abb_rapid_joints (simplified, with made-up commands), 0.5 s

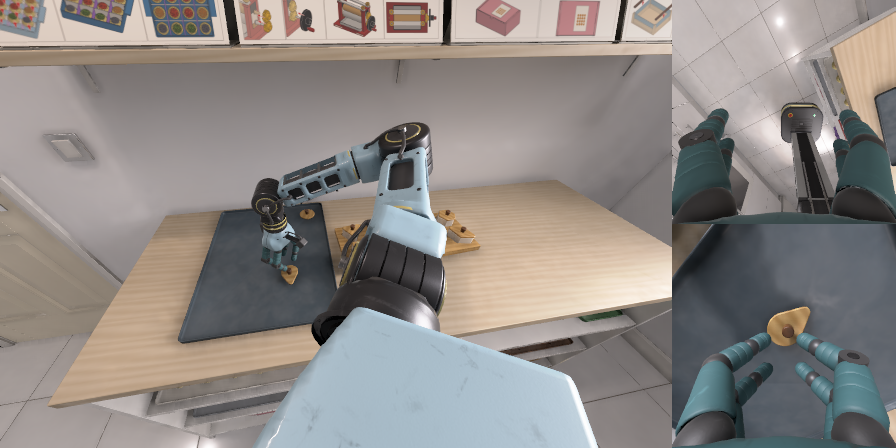R joints 10 98 -29 117 -91 70 124, 365 -420 63, 0 0 -100, 17 99 0, 26, tips 19 -21 131, 19 21 131, -19 21 131, -19 -21 131. L joints 120 31 -106 70 -66 98 -52, 545 190 312, 0 0 -100, 0 -100 0, 112, tips 19 66 131, 19 -66 131, -19 -66 131, -19 66 131. Torso joints 732. Base. Head -70 42. Camera 82 -80 578, 25 -70 -67, -94 -34 0
T_ROB_R: MoveAbsJ [10.1,98.4,-28.8,116.8,-91.0,69.6,123.6], v10, fine, tool0;
T_ROB_R: g_MoveTo 25.6;
T_ROB_R: Set_thumb [18.9,-20.8,131.5];
T_ROB_R: Set_index [18.6,21.0,131.0];
T_ROB_R: Set_middle [-18.6,20.7,131.0];
T_ROB_R: Set_ring [-18.6,-20.7,130.8];
T_ROB_L: MoveAbsJ [120.0,30.8,-106.4,70.3,-65.9,98.4,-52.4], v10, fine, tool0;
T_ROB_L: g_MoveTo 111.7;
T_ROB_L: Set_thumb [18.6,66.1,131.0];
T_ROB_L: Set_index [18.6,-66.1,131.0];
T_ROB_L: Set_middle [-18.6,-66.1,131.0];
T_ROB_L: Set_ring [-18.6,66.1,131.0];
Set_torso [731.5];
Set_base [0.0,0.0,0.0];
Set_head [-70.2,42.0];

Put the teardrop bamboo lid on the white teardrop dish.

T_ROB_R: MoveAbsJ [8.0,93.2,-29.0,115.0,-96.1,69.7,125.9], v60, fine, tool0;
T_ROB_R: g_MoveTo 25.3;
T_ROB_R: Set_index [18.6,21.5,131.0];
T_ROB_R: Set_middle [-18.6,20.7,130.9];
T_ROB_R: Set_ring [-18.6,-20.8,130.7];
